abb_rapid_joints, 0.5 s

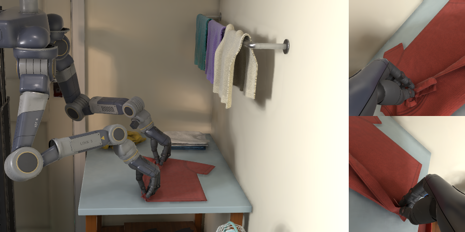R joints -89 -31 65 108 8 -62 35, 430 -204 28, 0 0 -100, 100 -1 0, 0, tips 15 38 125, 22 51 126, 5 51 125, -12 47 122, -27 49 109. L joints 36 26 -74 91 9 -64 27, 497 59 30, 0 0 -100, -96 27 0, 0, tips 16 -41 125, 22 -54 127, 3 -49 125, -12 -47 122, -28 -49 110. Torso joints 591. Base. Camera 312 -1672 740, 13 95 -29, 99 -12 5
T_ROB_R: MoveAbsJ [-89.3,-31.2,65.5,108.4,8.2,-62.1,34.6], vmax, fine, tool0;
T_ROB_R: g_MoveTo 0.0;
T_ROB_R: Set_thumb [14.6,38.1,124.8];
T_ROB_R: Set_index [22.3,50.9,125.9];
T_ROB_R: Set_middle [4.5,51.4,125.4];
T_ROB_R: Set_ring [-12.5,47.1,122.0];
T_ROB_R: Set_little [-27.2,48.5,109.4];
T_ROB_L: MoveAbsJ [36.4,25.6,-74.2,91.3,8.8,-64.3,27.1], vmax, fine, tool0;
T_ROB_L: g_MoveTo 0.0;
T_ROB_L: Set_thumb [16.0,-41.1,125.4];
T_ROB_L: Set_index [22.4,-54.2,126.8];
T_ROB_L: Set_middle [2.6,-48.9,124.8];
T_ROB_L: Set_ring [-12.5,-47.3,122.0];
T_ROB_L: Set_little [-27.9,-48.9,109.5];
Set_torso [590.7];
Set_base [0.0,0.0,0.0];

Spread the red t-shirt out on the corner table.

T_ROB_R: MoveAbsJ [-87.5,-31.9,63.1,108.6,8.0,-61.0,34.9], vmax, fine, tool0;
T_ROB_R: Set_thumb [18.9,72.7,107.4];
T_ROB_R: Set_index [18.8,30.1,115.6];
T_ROB_R: Set_middle [4.9,42.3,120.4];
T_ROB_R: Set_ring [-12.5,47.9,122.0];
T_ROB_L: MoveAbsJ [39.3,22.6,-76.0,92.9,6.7,-64.2,26.0], vmax, fine, tool0;
T_ROB_L: Set_thumb [19.5,-76.9,107.6];
T_ROB_L: Set_index [19.2,-31.8,117.1];
T_ROB_L: Set_middle [4.4,-41.1,120.6];
T_ROB_L: Set_ring [-12.5,-48.1,121.9];
T_ROB_L: Set_little [-27.8,-49.2,109.5];
Set_base [-0.2,0.1,0.0];
